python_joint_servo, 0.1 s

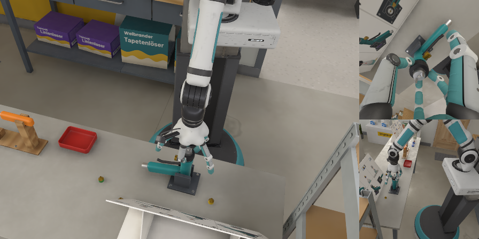R joints 12 38 108 0 33 -167, 555 -101 970, 0 0 -100, -91 42 0, 43, tips 0 -30 146, 89 -29 145, 16 25 146, -18 23 147, -89 -29 145. Torso joints 820. Base. Camera 1163 -165 1779, -68 3 -73, -1 100 6
arm.servo_j([0.201, 0.670, 1.892, -0.005, 0.579, -2.910])
arm.gripper.move(0.043)
arm.move_thumb(0.000, -0.030, 0.146)
arm.move_index(0.089, -0.029, 0.145)
arm.move_middle(0.016, 0.025, 0.146)
arm.move_ring(-0.018, 0.023, 0.147)
arm.move_little(-0.089, -0.029, 0.145)
torso.move(0.820)
base.move(0.000, 0.000, 0.000)

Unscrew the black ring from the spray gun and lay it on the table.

arm.servo_j([0.202, 0.670, 1.893, -0.005, 0.579, -2.908])
arm.gripper.move(0.054)
arm.move_thumb(0.000, -0.036, 0.146)
arm.move_index(0.098, -0.032, 0.140)
arm.move_middle(0.021, 0.029, 0.146)
arm.move_ring(-0.021, 0.029, 0.146)
arm.move_little(-0.098, -0.032, 0.140)
